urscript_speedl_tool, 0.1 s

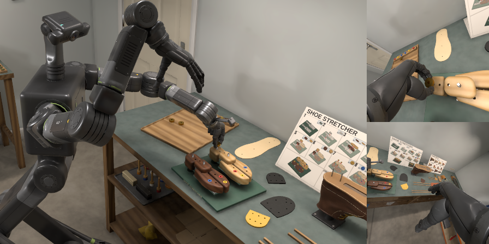R 9 444 1048, 0 100 0, 100 0 5, 96, tips 15 -12 123, 21 106 124, 4 106 125, -13 107 122, -28 104 102. L 200 906 1507, 4 100 -1, -44 1 -90, 21, tips 14 -29 124, 23 -66 125, 6 -65 125, -10 -43 56, -22 -42 51. Base. Camera 1022, 3 47 88, 100 -6 0

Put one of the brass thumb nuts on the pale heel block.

speedl(in_tool([0.000, 0.000, 0.000, 0.00, 0.00, 0.00]), a=5) # right
rq_move(0) # right
set_thumb([0.000, 0.000, 0.000]) # right
set_index([0.000, 0.000, 0.000]) # right
set_middle([0.000, 0.000, 0.000]) # right
set_ring([0.000, 0.000, 0.000]) # right
set_little([0.000, 0.000, 0.000]) # right
speedl(in_tool([0.001, 0.004, 0.009, 0.00, 0.00, 0.00]), a=5) # left
rq_move(238) # left
set_thumb([0.000, 0.000, 0.000]) # left
set_index([0.000, 0.000, 0.000]) # left
set_middle([0.000, 0.000, 0.000]) # left
set_ring([0.000, 0.000, 0.000]) # left
set_little([0.000, 0.000, 0.000]) # left
set_base([0.000, 0.000, 0.00])
